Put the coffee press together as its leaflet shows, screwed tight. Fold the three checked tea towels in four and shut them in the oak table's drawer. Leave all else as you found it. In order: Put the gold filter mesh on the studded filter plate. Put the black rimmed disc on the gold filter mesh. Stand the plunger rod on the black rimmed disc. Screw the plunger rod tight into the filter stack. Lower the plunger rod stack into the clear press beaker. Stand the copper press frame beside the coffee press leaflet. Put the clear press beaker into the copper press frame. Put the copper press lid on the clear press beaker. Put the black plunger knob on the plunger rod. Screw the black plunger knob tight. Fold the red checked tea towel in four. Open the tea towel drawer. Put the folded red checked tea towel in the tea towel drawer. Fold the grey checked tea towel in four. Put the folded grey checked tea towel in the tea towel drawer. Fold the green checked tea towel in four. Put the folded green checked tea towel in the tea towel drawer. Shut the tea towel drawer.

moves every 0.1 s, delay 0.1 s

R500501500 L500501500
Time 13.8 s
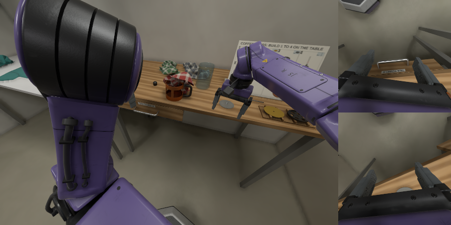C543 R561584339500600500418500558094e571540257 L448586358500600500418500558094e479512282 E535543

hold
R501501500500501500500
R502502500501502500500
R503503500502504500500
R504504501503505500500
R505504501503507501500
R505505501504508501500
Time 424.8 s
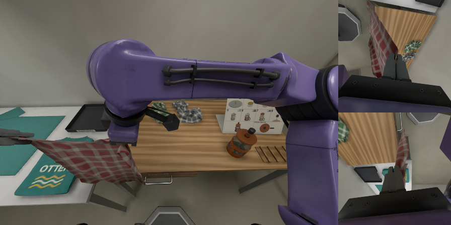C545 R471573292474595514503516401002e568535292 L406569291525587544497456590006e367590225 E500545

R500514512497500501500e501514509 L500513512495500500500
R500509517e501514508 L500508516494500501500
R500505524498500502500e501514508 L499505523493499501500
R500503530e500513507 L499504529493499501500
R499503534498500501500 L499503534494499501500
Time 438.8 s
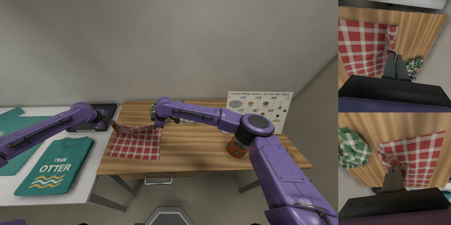C545 R481638355475594523492522403002e571580306 L416637358518588544507454589006e370575259 E500545

R502521474494500496500e499506500 L502523474508500499500
R502522475494500497500e499507500 L501524475507500499500
R501521476494501497500e497508500 L501523476507500499500
R501519478494501497500 L501521478507500499500
R501518481495501497500 L501519481506500500500
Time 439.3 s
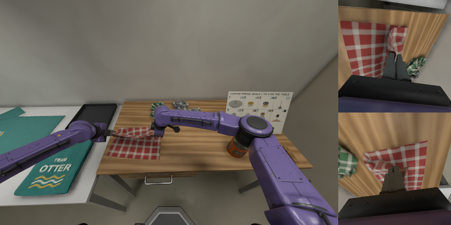C545 R482647344480597515493514401002e571582306 L416646347518582554506444583006e367579247 E500545

R501514486496500498500 L501515486505500500500
R501510491 L500512490
R500505495 L500506495502500500500
L500503498501500500500
hold
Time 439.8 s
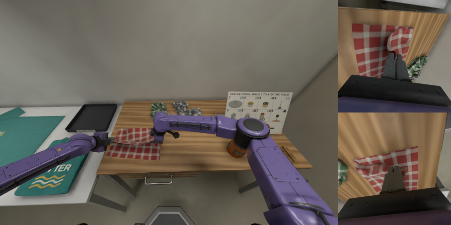C545 R482653338483598510493509401002e570584306 L417652341519578559506439579006e366580241 E500545

hold
hold
hold
hold
hold
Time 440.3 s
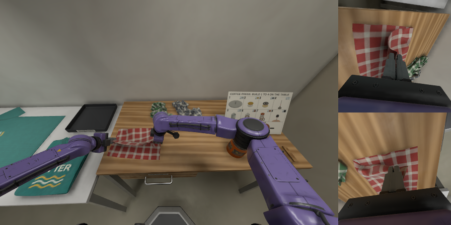C545 R482653338483598510493509401002e570584306 L417652341519578560506439579006e366580241 E500545

hold
R501501496499500500500 L501501497
R502501492 L502501496
R504502486498500500500 L504502492501500500500
R505503481497500500500 L505503489502500500500
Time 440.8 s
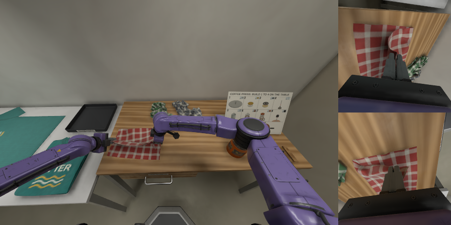C545 R483653337483598509492508401002e571584306 L417652340519578559506439579006e366580240 E500545

R505505478496500500500e507502499 L506504487
R504506477496500499500e506503499 L505504487502500500500
R503508477496500499500e504505499 L504505489
R502509478496500500500e504503499 L503506489502500500500
R502510478496500500500e503504499 L502506491
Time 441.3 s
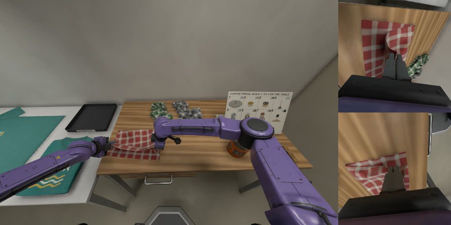C545 R484654328483598505493504400002e573584305 L419653335519577561506437577006e366581236 E500545

R501512478e502506499 L501507491501500500500
R500515478498500500500 L500508492
R499518480 L500509493
R499519486499500499500 L500509495
R498519493499500498500 L499507497
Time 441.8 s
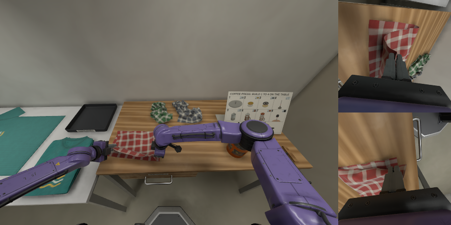C545 R484660319483599501492500400002e574587305 L419656332519576562506436577006e366581234 E500545

R496518500500500496500 L497506499
R493518504500500496500 L496506500
R490517507500500495500e478509501 L495505501
R488516509500500496500e478511500 L494504502
R489513509500500497500 L494503501
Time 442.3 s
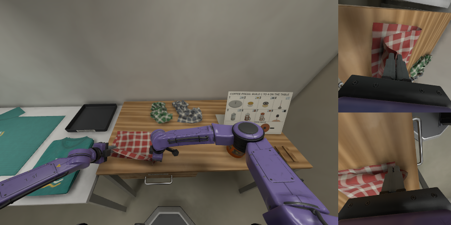C545 R482668318488599500492500400002e568589305 L418659331519576562506436576006e366581234 E500545

R492510508500500498500 L495502501
R496506505
R498503503500500499500
L500501500
hold
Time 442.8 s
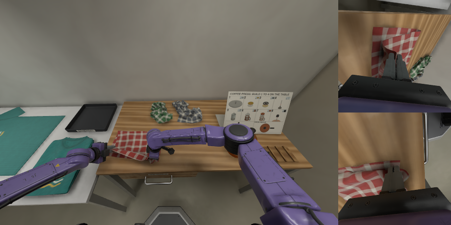C545 R479671321491600500493500400002e562592305 L416659332519576562506436577006e366581233 E500545

hold
L500501500500500500500
L500501500
hold
R500502500500500500519
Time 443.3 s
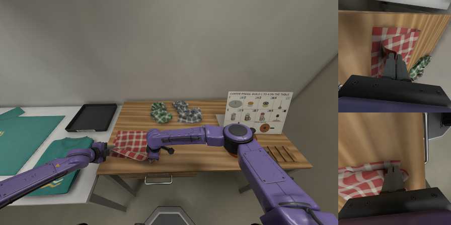C545 R479671321492600500492500400002e562592305 L416659332519576563506436576006e366581233 E500545

R500501500
R500501500500500500521
R500497500
R500493499500500500519
R502488499
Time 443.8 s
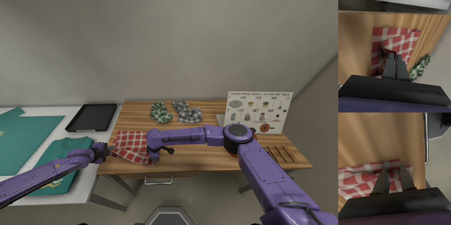C545 R479671321492600500492499400029e562592305 L416659332519576563506435576006e366581233 E500545

R504483498
R507479496e512488501
R508475495e513487501
R508475494500500500500
R508476496
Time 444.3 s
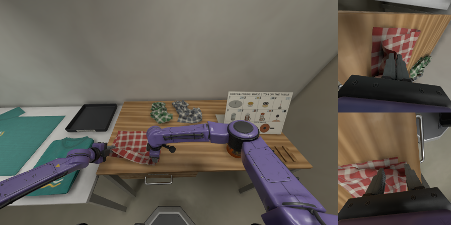C545 R481664320492600500492500400048e565587306 L416660332519576563506435576006e366581234 E500545

R505483496
hold
hold
hold
hold
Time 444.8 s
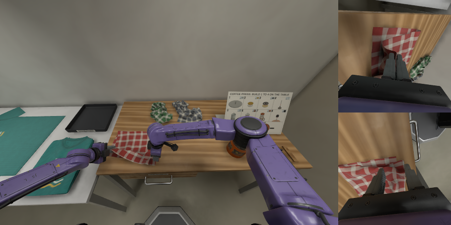C545 R483657319492600500492500400048e568583306 L416660332519576563506436576006e366581234 E500545

hold
hold
hold
hold
R500500500500502500500
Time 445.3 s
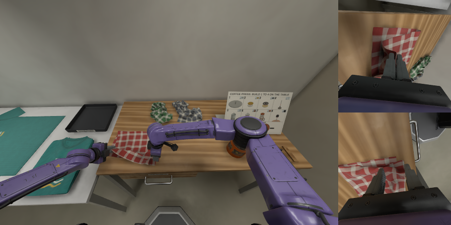C545 R483657319492600500492500400048e568583306 L416660332519576563506435576006e366581234 E500545

R499500499500504500500
R496501499500508500500
R494501498500512499500
R492501497499517499500e490498501
R492501496499520499500
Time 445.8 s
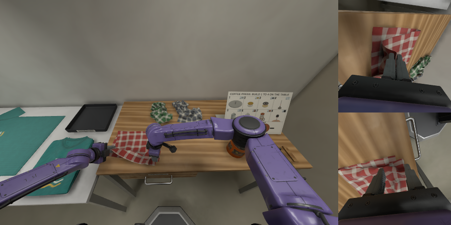C545 R481657318492600501482500402048e567582306 L416660332519576563506435576006e366581234 E500545

R491502496499522500500
R491503496499523499500
R491503496499524499500e488496500
R491503496499524499500
R492503497499524499500
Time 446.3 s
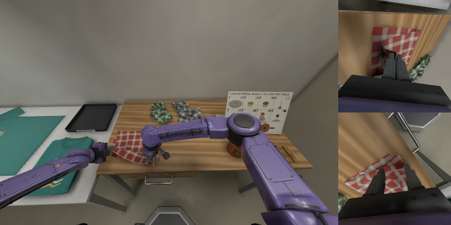C545 R478657317494600502450499413048e561580306 L416660332519576563506435576006e366582233 E500545

R492504497499524499500
R493505497499524499500e488495500
R493505496499524500500e489498499
R494505497499524500500e490499499
R494505498499524499500e490497499
